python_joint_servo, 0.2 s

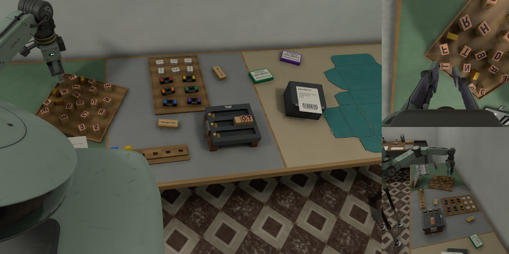R joints -51 100 87 76 -100 -95 41, 814 124 64, 0 0 -100, -92 -38 0, 30. Torso joints 607. Base. Camera -33 -188 865, 59 -12 -80, -11 -99 7
arm.servo_j([-0.885, 1.752, 1.523, 1.333, -1.737, -1.660, 0.720])
arm.gripper.move(0.030)
torso.move(0.607)
base.move(0.000, 0.000, 0.000)

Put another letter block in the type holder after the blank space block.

arm.servo_j([-0.886, 1.751, 1.524, 1.336, -1.736, -1.657, 0.720])
